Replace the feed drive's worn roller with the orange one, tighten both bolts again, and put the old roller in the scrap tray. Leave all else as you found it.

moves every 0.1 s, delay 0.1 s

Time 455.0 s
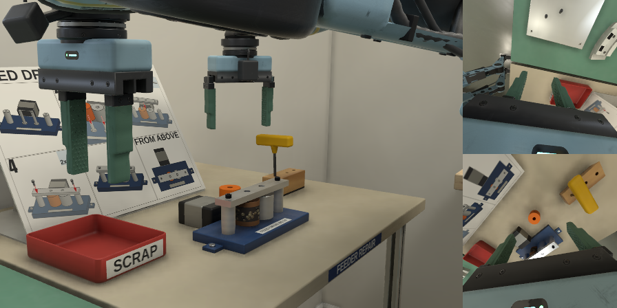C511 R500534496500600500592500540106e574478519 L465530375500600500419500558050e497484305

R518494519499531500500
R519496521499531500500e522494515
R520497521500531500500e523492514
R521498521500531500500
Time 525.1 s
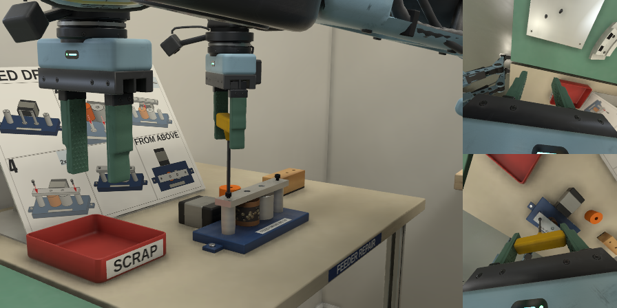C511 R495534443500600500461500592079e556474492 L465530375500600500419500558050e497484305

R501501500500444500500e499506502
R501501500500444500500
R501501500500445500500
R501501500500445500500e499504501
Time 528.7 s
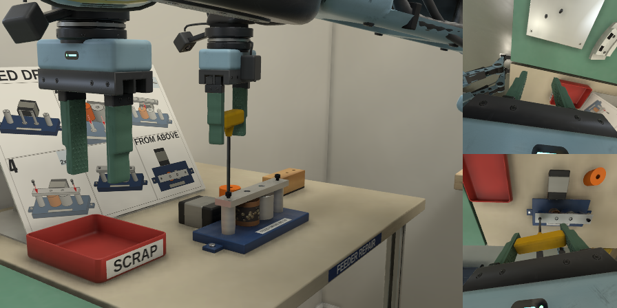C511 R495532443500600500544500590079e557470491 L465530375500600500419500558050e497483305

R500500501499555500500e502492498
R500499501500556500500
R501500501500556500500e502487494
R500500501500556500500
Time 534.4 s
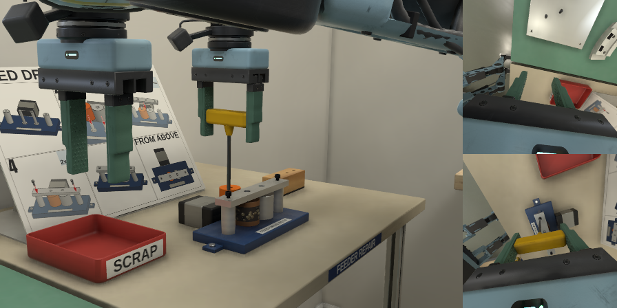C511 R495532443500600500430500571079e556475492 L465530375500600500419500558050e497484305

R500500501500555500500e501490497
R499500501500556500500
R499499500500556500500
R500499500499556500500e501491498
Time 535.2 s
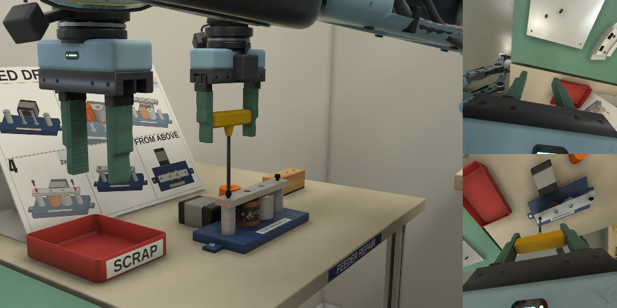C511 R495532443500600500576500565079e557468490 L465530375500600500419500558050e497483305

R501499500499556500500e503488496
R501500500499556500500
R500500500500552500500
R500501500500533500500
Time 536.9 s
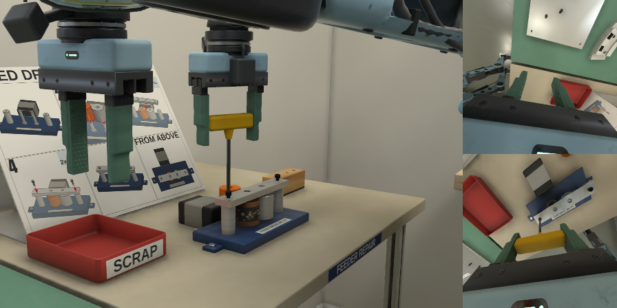C511 R495533443500600500574500567079e557468490 L465530375500600500419500558050e497484305

R500501499500445500500e498508502
R500501500500445500500
R500501499500444500500e498509502
R500501500500444500500
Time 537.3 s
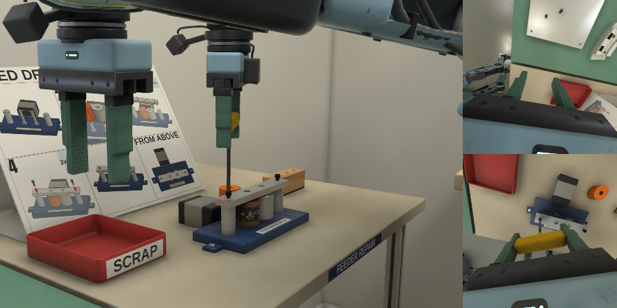C511 R495533443500600500501500600079e556471491 L465530375500600500419500558050e497484305

R501501499500444500500e499506502
R501501500500444500500
R501501500500444500500e499506502
R501501500500444500500
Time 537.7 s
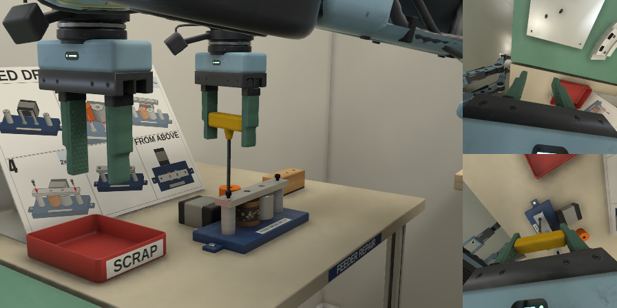C511 R495533443500600500427500568079e556474492 L465530375500600500419500558050e497484305

R501501500501444500500
R501501500501445499500e499506500
R501501500500445499500
R501501501500444499500e500503501
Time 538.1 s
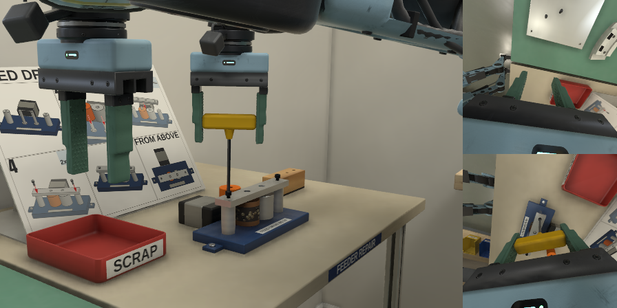C511 R496533443500600500400500493079e556477493 L465530375500600500419500558050e497484305

R501501501500444500500
R501501501500444500500
R500501501501444499500e499506500
R500501501501444499500
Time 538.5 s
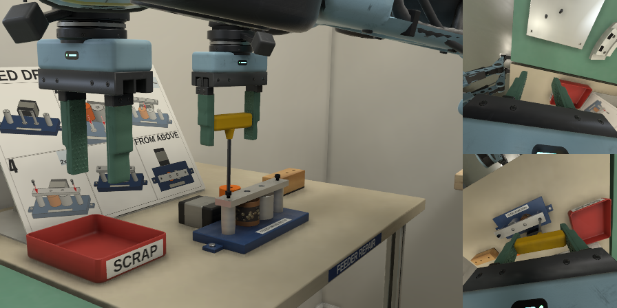C511 R496533443499600500438499422079e555479494 L465530375500600500419500558050e497484305

R500501501501445500500e499503500
R500501501500445500500
R500501501500448500500e499503500
R500497500500467500500
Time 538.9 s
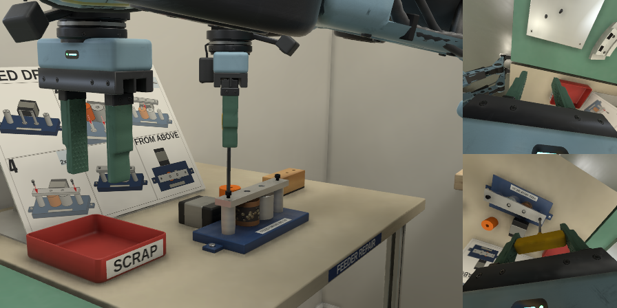C511 R496533443500600500514500401079e555481494 L465530375500600500419500558050e497484305

R500494500500491500500
R500494500500521500500
R500497500500544500500e501494499
R500499500500554500500
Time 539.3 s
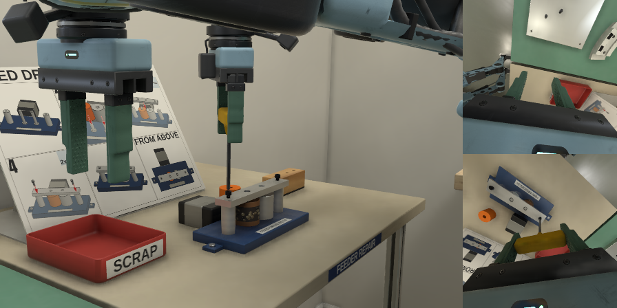C511 R496531443500600500511500401079e555481493 L465530375500600500419500558050e497484305

R500499500500555500500e501493499
R501501499500555500500
R500500499500556500500
R500500499499556500500e501496500
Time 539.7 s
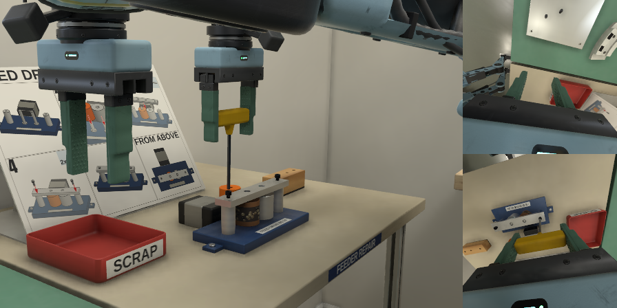C511 R496531443500600500435500424079e555478493 L465530375500600500419500558050e497484305

R500500500499556500500
R500500500500555500500e501492498
R500499500500555499500
R500499500500556500500
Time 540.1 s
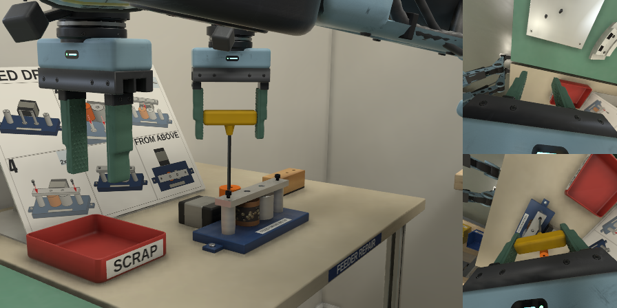C511 R496531443500600500400500496079e556476493 L465529375500600500419500558050e497484305

R500501500500556500500e501495499
R499500500500556500500
R499500499499556500500e501491497
R500500500499556500500
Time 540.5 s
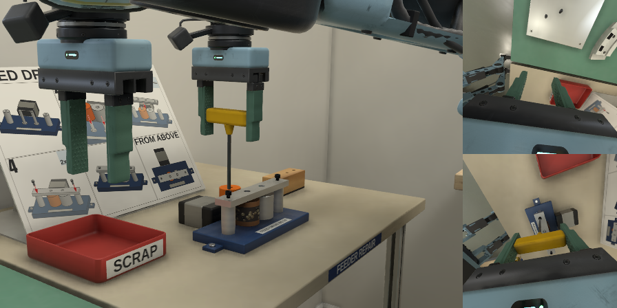C511 R495531443500600500429500571079e556474492 L465530375500600500419500558050e497484305

R500499500500555500500
R500500501500555500500e501492498
R499500500500556500500
R499500500499556500500
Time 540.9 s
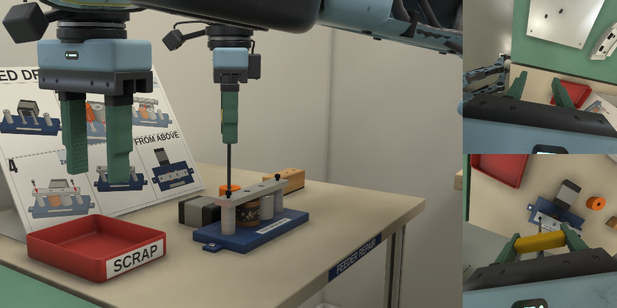C511 R495532443500600500504500600079e557471491 L465530375500600500419500558050e497484305

R500500500499556500500e502491497
R500500502500556500500
R500499501500555500500
R500499500500555500500e503489496
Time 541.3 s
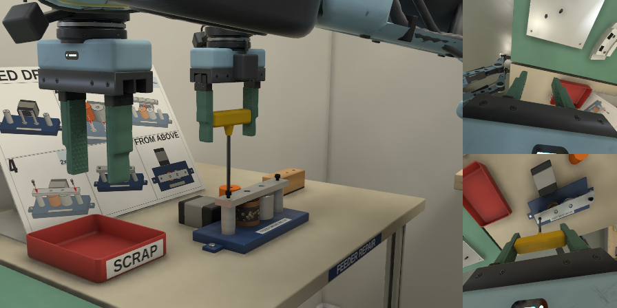C511 R495532443500600500576500565079e557467490 L465530375500600500419500558050e497484305

R501500500500556500500
R500500501500556500500
R500501500499552500500e502491495
R500501500500533500500
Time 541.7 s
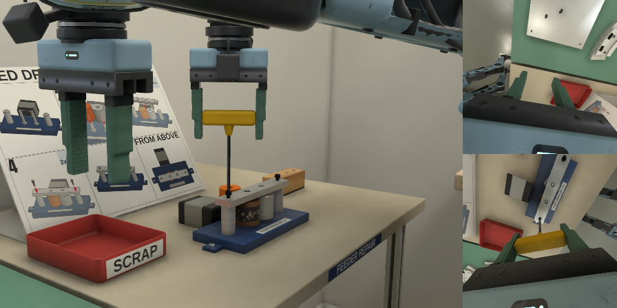C511 R495532444500600500599500489079e558463488 L465530375500600500419500558050e497484305

R501502500500512500500
R500503500
R500504501
R500503500
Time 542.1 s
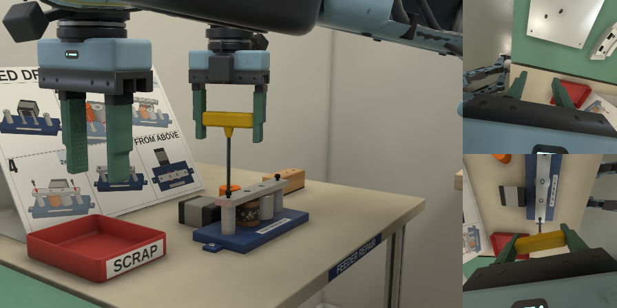C511 R495533444500600500595500469079e558462487 L465530375500600500419500558050e497484305

hold
R500501500
hold
R500501500500497500500
R500501500500479500500
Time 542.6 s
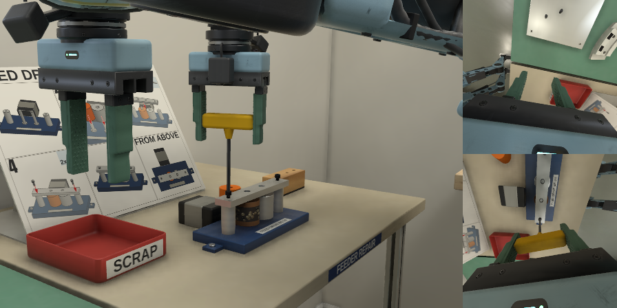C511 R495533444500600500595500470079e558462487 L465530375500600500419500558050e497484305

R500501500501460500500
R499501500500450500500e498509504
R499501500500448500500
R500501500500448500500
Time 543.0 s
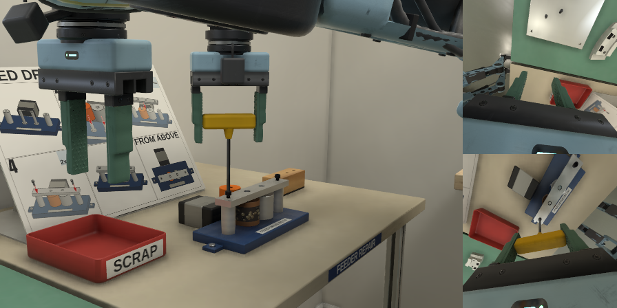C511 R495533443500600500596500527079e558465488 L465530375500600500419500558050e497484305

R500501500500452500500e498509504
R500501500500469500500
hold
hold
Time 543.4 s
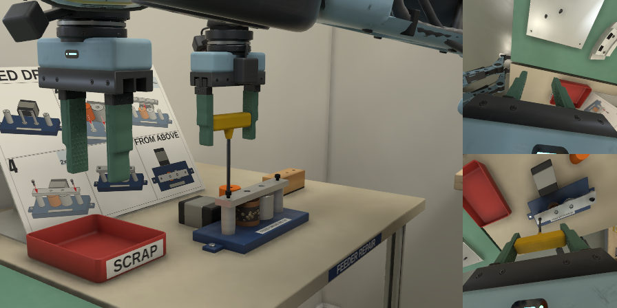C511 R495533443500600500568500573079e557468490 L465530375500600500419500558050e497484305

hold
R501491502 L507502515
R505483506 L515505531
R515483520 L521507542
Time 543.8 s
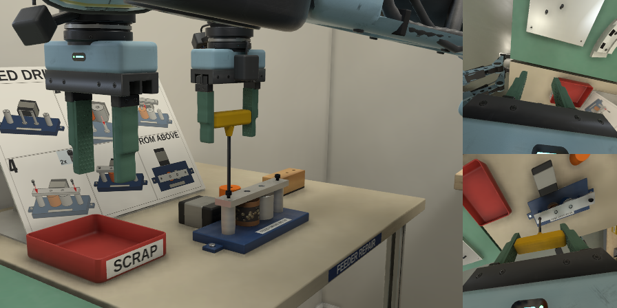C511 R495531444500600500568500574079e557468490 L467531379500600500419500558050e496483306

R525491534e523489535 L524507546
R530495542e529488540 L525507548e483491536
R532497544e532491540 L524507547e484491540
R533497544e535495540 L524508547e486493542
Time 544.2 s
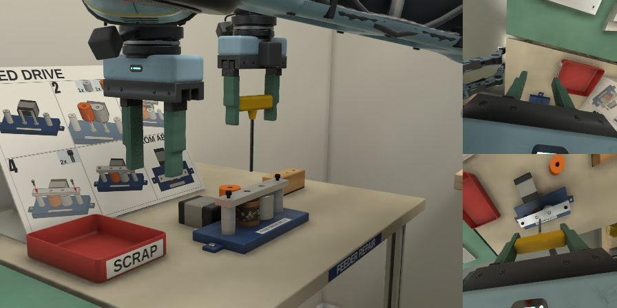C511 R506527458500600500568500573079e566463503 L476534398500600500419500558050e489481320

R533498545e537498538 L524509547e488496545
R533497545e539499535 L524508547e490496546
R533497545e540501532 L524507547
R532497544e541503529 L524507547
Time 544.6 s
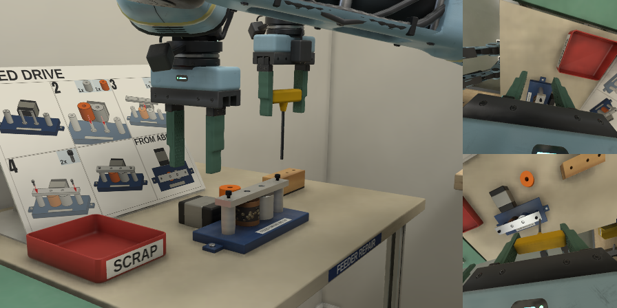C511 R520526478500600500568500573079e582461520 L487537418500600500419500558050e483478339

R532496544e543503526 L524507548
R533498545e544506524 L524509547
R533497545e545507521 L523507547
R533498544e544507517 L523507545
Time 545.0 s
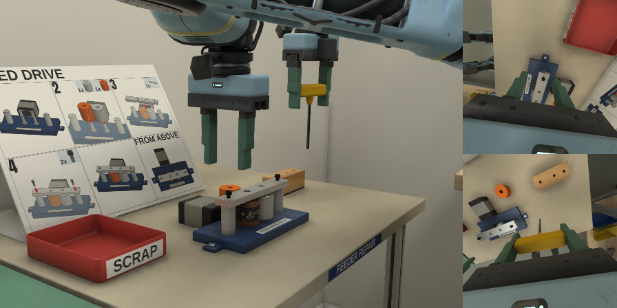C511 R533524497500600500568500573079e600463532 L497540439500600500419500558050e482478361

R532498544 L522508542
R531497543 L518505535
R530498540 L513505526
R524498533 L507502514
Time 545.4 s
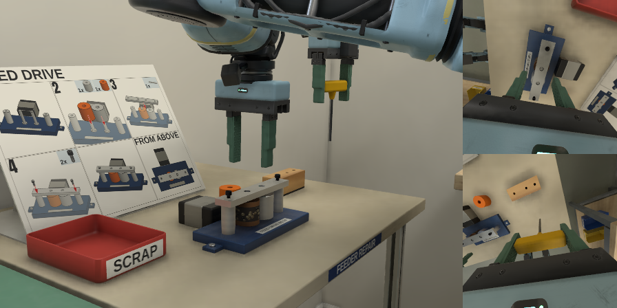C511 R547524516500600500568500573079e619468539 L505543456500600500419500558050e486479380

R518498525
R509499513
R503499504
Re501496499
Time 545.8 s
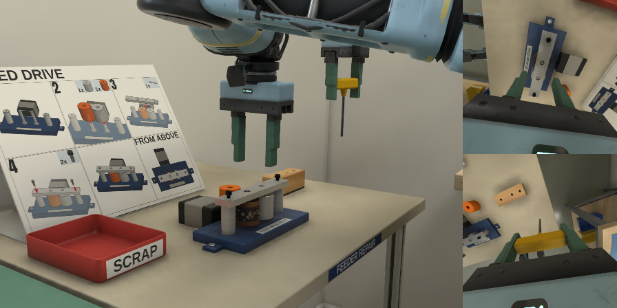C511 R553523525500600500568500573079e630471541 L506544458500600500419500558050e487480383

L500500500500499500500
hold
hold
L500510501
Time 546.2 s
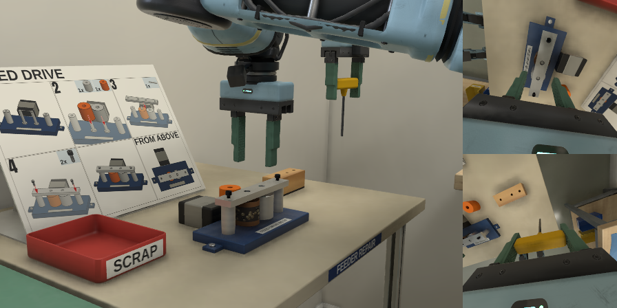C511 R553523525500600500568500573079e630470540 L506544458500600500418500557050e487480383

L500519501
L501523501
L501522502
L501519501
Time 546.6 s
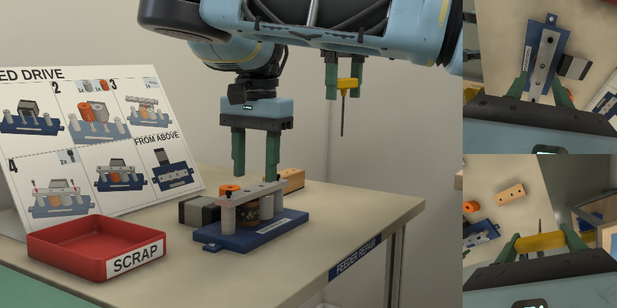C511 R553523525500600500568500573079e630470540 L506550458500600500418500557050e487483384

L500515500
R500500500 L500508500
hold
hold
